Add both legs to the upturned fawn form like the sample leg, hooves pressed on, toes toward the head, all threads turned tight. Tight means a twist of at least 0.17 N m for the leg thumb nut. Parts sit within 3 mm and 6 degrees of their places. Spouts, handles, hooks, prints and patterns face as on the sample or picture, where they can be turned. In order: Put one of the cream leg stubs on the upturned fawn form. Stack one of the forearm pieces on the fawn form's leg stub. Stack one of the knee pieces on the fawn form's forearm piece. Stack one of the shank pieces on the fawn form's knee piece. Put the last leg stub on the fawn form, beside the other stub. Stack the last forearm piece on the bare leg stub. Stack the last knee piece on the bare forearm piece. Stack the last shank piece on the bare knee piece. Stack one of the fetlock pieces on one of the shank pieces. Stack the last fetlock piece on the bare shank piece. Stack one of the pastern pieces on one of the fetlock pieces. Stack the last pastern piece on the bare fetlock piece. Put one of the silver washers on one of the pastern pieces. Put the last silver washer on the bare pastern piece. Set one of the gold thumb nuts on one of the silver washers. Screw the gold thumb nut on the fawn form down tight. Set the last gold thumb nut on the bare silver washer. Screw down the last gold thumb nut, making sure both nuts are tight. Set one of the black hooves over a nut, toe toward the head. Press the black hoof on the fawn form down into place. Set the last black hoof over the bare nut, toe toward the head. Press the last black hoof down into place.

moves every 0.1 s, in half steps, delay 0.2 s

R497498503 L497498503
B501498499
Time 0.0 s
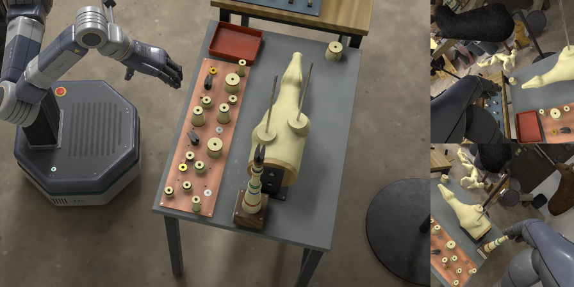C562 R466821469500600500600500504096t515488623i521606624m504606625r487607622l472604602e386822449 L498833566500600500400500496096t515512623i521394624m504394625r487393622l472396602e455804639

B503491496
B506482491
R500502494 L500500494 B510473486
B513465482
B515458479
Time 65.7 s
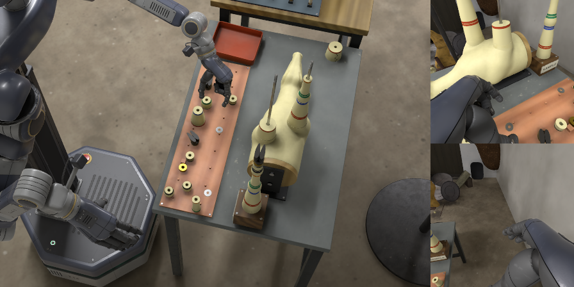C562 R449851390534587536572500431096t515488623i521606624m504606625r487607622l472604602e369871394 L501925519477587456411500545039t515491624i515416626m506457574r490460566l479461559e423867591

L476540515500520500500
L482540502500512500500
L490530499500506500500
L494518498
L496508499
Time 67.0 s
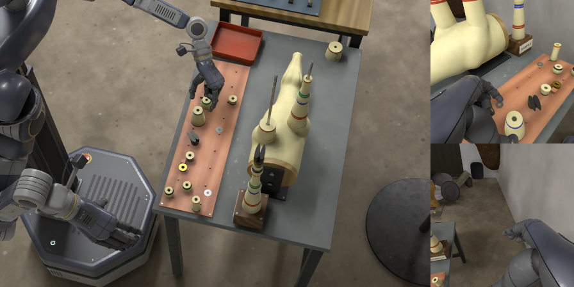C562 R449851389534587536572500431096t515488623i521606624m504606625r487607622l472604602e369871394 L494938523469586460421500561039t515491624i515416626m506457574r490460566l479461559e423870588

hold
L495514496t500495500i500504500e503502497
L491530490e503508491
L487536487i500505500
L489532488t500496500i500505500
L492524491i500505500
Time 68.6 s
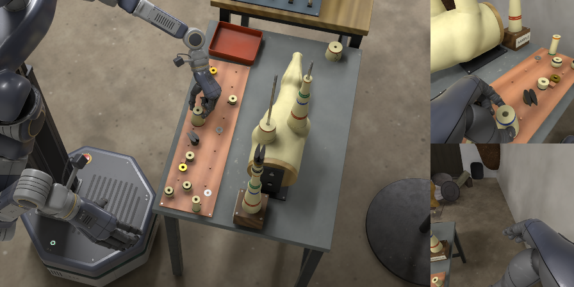C562 R449851389534587536572500431096t515488623i521606624m504606625r487607622l472604602e369871394 L492947520469586460421500561019t515479625i515433626m506457574r490460566l479461559e422873584

Li502514496m500500497l501500497
Lt501484497i502515496m500500497r500500497l501500497
Lm500500497r500500497
L500496500m500500497l500500498
L500474500m500500497r500500497l500500498
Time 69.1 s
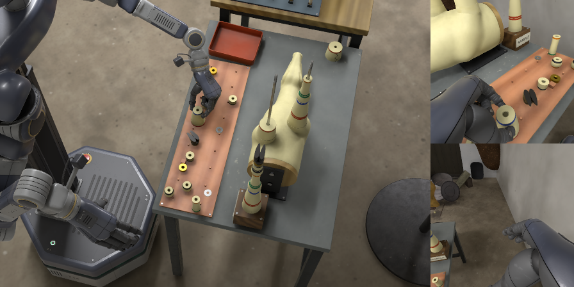C562 R449851389534587536572500431096t515488623i521606624m504606625r487607622l472604602e369871394 L492947520469586460421500561018t515478624i515434625m506457570r490460562l479461556e422873584

L500446500
L503420497500498500500m500500497r500499497l500499498
L509400492500494500500e506462540
L520394486500490500500m500500497e517460537
L528396480500488500500m500499498r499499499l500499499e525466527
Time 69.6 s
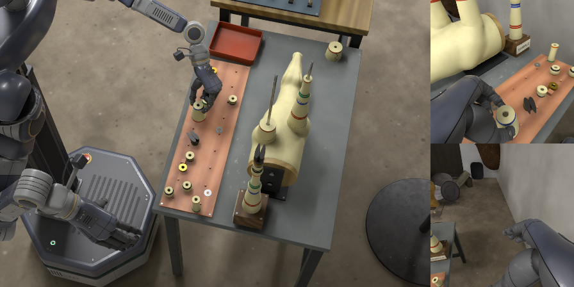C562 R449851390534587536572500431096t515488623i521606624m504606625r487607622l472604602e369871394 L493933519470587460420500560018t515478625i515434625m506456566r490459558l479460553e422867591

L532398475500484500500e531472521
L534400475500484500500e536472518
L534400475498484499500m500499499r500499499l500499499e542470514
L534398475498482499500e547468512
L532398475500482500500
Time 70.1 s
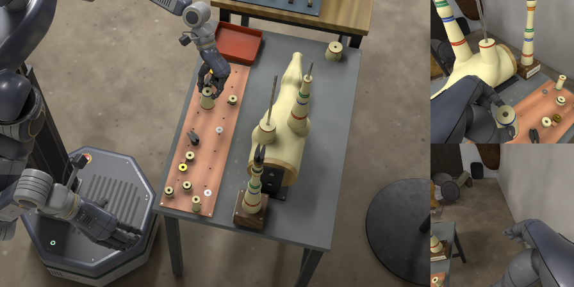C562 R449851389534587536572500431096t515488623i521606624m504606625r487607622l472604602e369871394 L502905513475587457413500550018t515478625i515434625m506456563r490458557l478459552e431859597

L532398475499484502500
L534400475497484501500
L534400475498482499500e565452496
L534398475500482500500e567444495
L532398475500484500500e567444489
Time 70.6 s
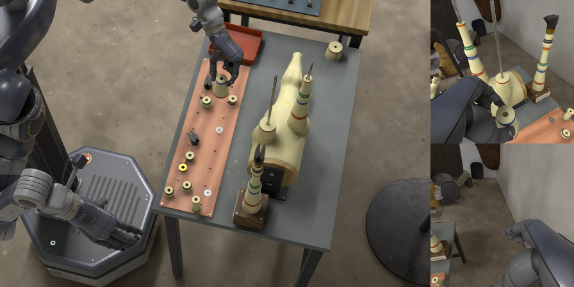C562 R449851390534587536572500431096t515488623i521606624m504606625r487607622l472604602e369871394 L511880507481587454407500537018t515478625i515434625m506455562r490458556l478458551e444851598

L532400475498484499500e565440484
L534400474498484499500e563434481
L534398475500484500500e561430476
L532398475500484500500e557428469
L534400474498484499500e549426468
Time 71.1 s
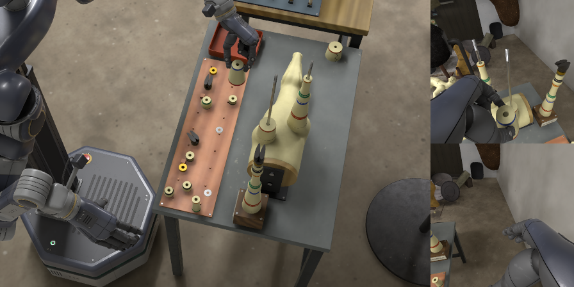C562 R449851390534587536572500431096t515488623i521606624m504606625r487607622l472604602e369871394 L522849499490587451402500520018t515478625i515434625m506455562r490458556l478458551e465830593

L537406472498482499500
L545422467500482500500
L554444459500484500500
L551470460500486500500
L543488468501490498500e525474458
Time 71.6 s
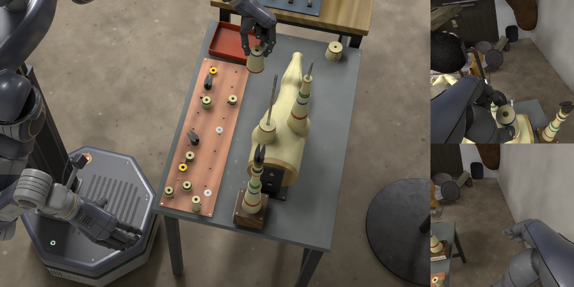C562 R449851390534587536572500431096t515488623i521606624m504606625r487607622l472604602e369871394 L534825491497587450400499504018t515478625i515434625m506455562r490458556l478458551e479812581

L530498481501494498500
L516500491499496497500
L505502497
L499500502500498500500
hold
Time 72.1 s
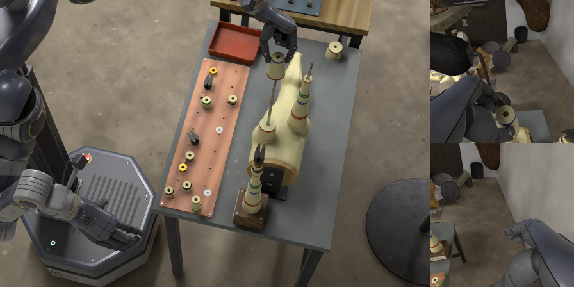C562 R449851389534587536572500431096t515488623i521606624m504606625r487607622l472604602e369871394 L543822484501587450400500497018t515478625i515434625m506455562r490458556l478458551e482809574

hold
hold
L499504502
L499508502497500501500
L497510501
L497508503
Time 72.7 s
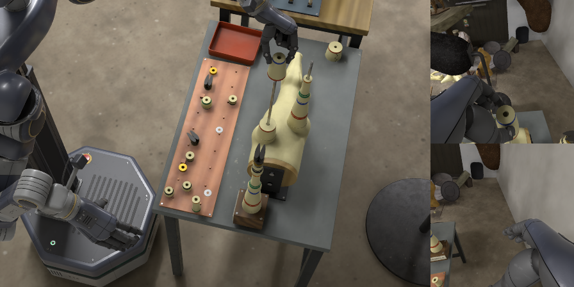C562 R449851389534587536572500431096t515488623i521606624m504606625r487607622l472604602e369871394 L543823484501587450400500497018t515478625i515434625m506455562r490458556l478458551e483809574

L497508503
L497508501
hold
hold
hold
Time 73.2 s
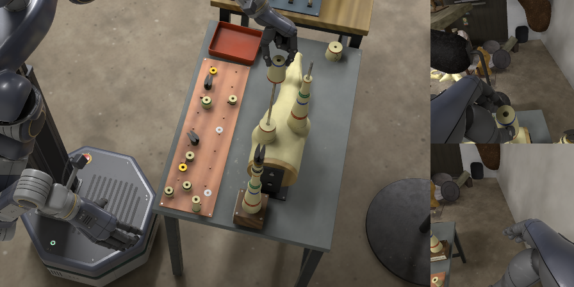C562 R449851389534587536572500431096t515488623i521606624m504606625r487607622l472604602e369871394 L543826484501586450400499496018t515478625i515434625m506455562r490458556l478458551e482811574

hold
hold
L497498503
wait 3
L497520501
L497544501
L497568501e496534507
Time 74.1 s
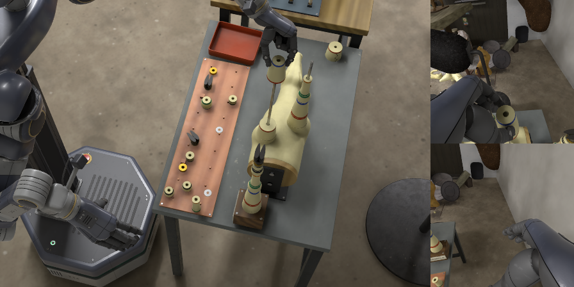C562 R449851389534587536572500431096t515488623i521606624m504606625r487607622l472604602e369871394 L543826484501586449400499496018t515478625i515434625m506455562r490458556l478458551e482811575

L497584501e493542508
L497592501e491550508
L497594503e489552507
L497592503e488552504
L497592501e487554502
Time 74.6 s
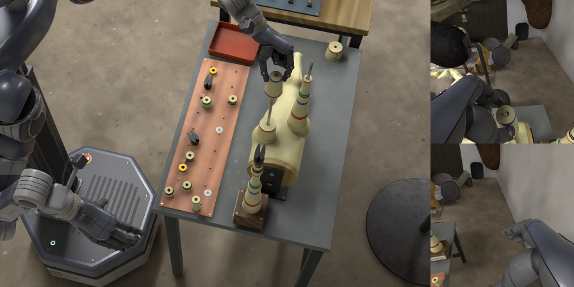C562 R449851389534587536572500431096t515488623i521606624m504606625r487607622l472604602e369871394 L543848484501586450400499497018t515478625i515434625m506455562r490458556l478458551e480825577

L497592501e488550498
L497590501e487548496
L497582501500500500500e487544496
L497574501e487540494
L497560501e490532492
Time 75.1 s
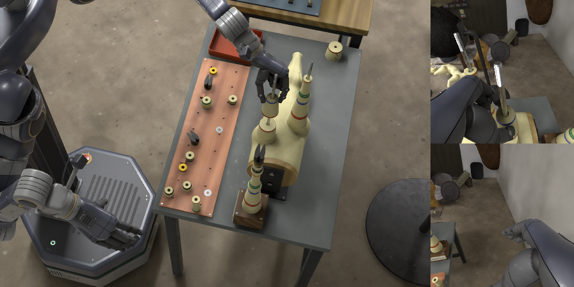C562 R449851389534587536572500431096t515488623i521606624m504606625r487607622l472604602e369871394 L543873484501586449400499497018t515477625i515433626m506455562r490458556l478458551e476838577

L497546501e494522494
L497530501
L497516501
L497506501
hold
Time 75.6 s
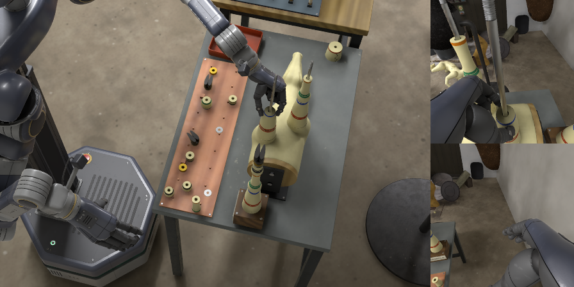C562 R449851389534587536572500431096t515488623i521606624m504606625r487607622l472604602e369871394 L543887484501586449400499497018t515477625i515433626m506455562r490458556l478458551e474844576

hold
Lt501492498i501508498
L499500504t499500500i500501500
L498500506t500502500i500499500
L497498509t500503500i500497500
L497496522t500503500i500496500
L495498540t500507500i500491500m500501503r500501502l500501501
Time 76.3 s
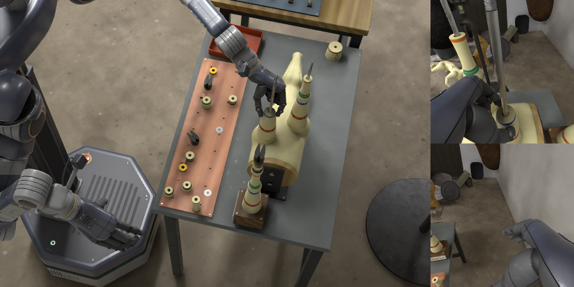C562 R449851389534587536572500431096t515488623i521606624m504606625r487607622l472604602e369871394 L543887484501586450400499497021t515479625i515431626m506455562r490458556l478458551e473844577

L483508564500506500500t500510500i500487500m500501506r500503503l501503503
L467524580500512500500t500507500i500490500r500501506l501502505e445500562
L455540578500516500500m500500506r500501504e439500562
L447550569500520500500m500500506r500500503l500500502e438502553
L447554564500520500500r500500502l500500503e440500547
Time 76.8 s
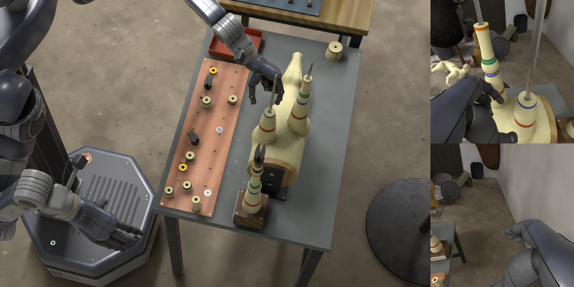C562 R449851389534587536572500431096t515488623i521606624m504606625r487607622l472604602e369871394 L538891500498587450400499502037t515489625i515418626m506456568r490460560l479461555e462845590

L447556564500520500500m500501503r500500502
L445556564500522500500r500500502l500500503
L447554564500522500500m500500501r500500502
L446556566500520500500r500500502
L444556566501520498500r500500502l501500501
